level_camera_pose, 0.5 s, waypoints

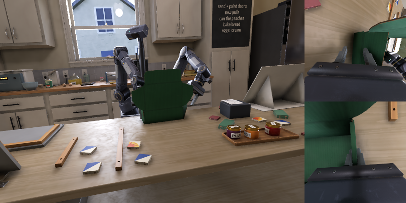R -75 294 911, 10 86 -50, -98 -1 -22, 9. L 209 236 971, -54 73 -42, -75 -65 -17, 48. Base. Camera 1142, -1 22 97, 100 6 0
R481574478510586450402499478009 L552559493446573458425435483048 B500500500

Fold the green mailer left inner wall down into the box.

R481575478509587451402498478007 L538559489446573458425435483054
